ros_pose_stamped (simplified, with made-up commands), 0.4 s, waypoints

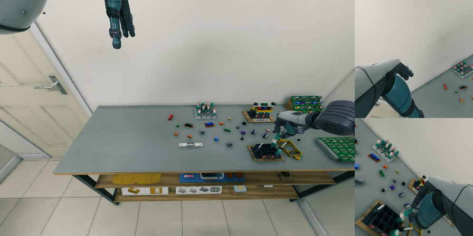R 574 -518 158, 2 -21 -98, 100 4 1, 3, tips 21 41 153, 24 74 155, 9 56 79. L 655 159 553, 0 0 -100, -100 0 0, 119, tips 21 14 152, 30 -130 154, 6 -130 154. Base. Camera 187 -1 646, 72 -1 -70, -2 -100 0
right_pose: {position: {x: 0.5740, y: -0.5177, z: 0.1577}, orientation: {x: 0.688, y: 0.718, z: -0.068, w: 0.079}}
right_gripper: {position: 0.0031}
right_thumb: {thumb_x: 0.0214, thumb_y: 0.0412, thumb_z: 0.1527}
right_index: {index_x: 0.0245, index_y: 0.0739, index_z: 0.1545}
right_middle: {middle_x: 0.0088, middle_y: 0.0556, middle_z: 0.0789}
left_pose: {position: {x: 0.6547, y: 0.1590, z: 0.5530}, orientation: {x: -0.707, y: 0.707, z: 0.001, w: 0.001}}
left_gripper: {position: 0.1190}
left_thumb: {thumb_x: 0.0215, thumb_y: 0.0136, thumb_z: 0.1519}
left_index: {index_x: 0.0299, index_y: -0.1296, index_z: 0.1536}
left_middle: {middle_x: 0.0058, middle_y: -0.1301, middle_z: 0.1545}
base: {forward: 0.0000, left: 0.0000, turn_left: 0.000}

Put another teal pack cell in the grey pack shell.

right_pose: {position: {x: 0.5572, y: -0.5372, z: 0.1509}, orientation: {x: 0.701, y: 0.705, z: -0.073, w: 0.074}}
right_gripper: {position: 0.0000}
right_thumb: {thumb_x: 0.0234, thumb_y: 0.0557, thumb_z: 0.1486}
right_index: {index_x: 0.0266, index_y: 0.0595, index_z: 0.1497}
right_middle: {middle_x: 0.0088, middle_y: 0.0556, middle_z: 0.0788}
left_pose: {position: {x: 0.6552, y: 0.1590, z: 0.5528}, orientation: {x: -0.707, y: 0.707, z: 0.002, w: 0.001}}
